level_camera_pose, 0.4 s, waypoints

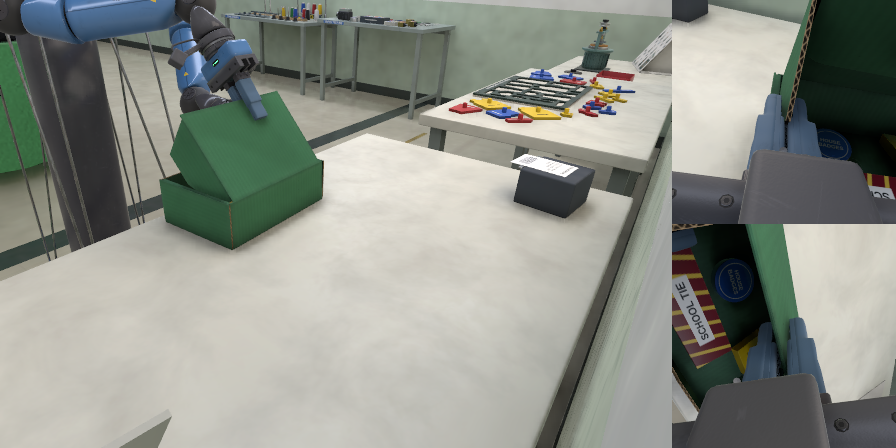R -138 230 851, 50 80 -34, 66 -60 -44, 11. L -116 295 939, 83 12 -55, -55 0 -83, 6. Base. Camera 408, 2 47 88, 100 -4 0
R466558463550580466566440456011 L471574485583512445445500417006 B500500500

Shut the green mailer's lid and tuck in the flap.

R465558462550580466566440455009 L471574485583512445445500417026
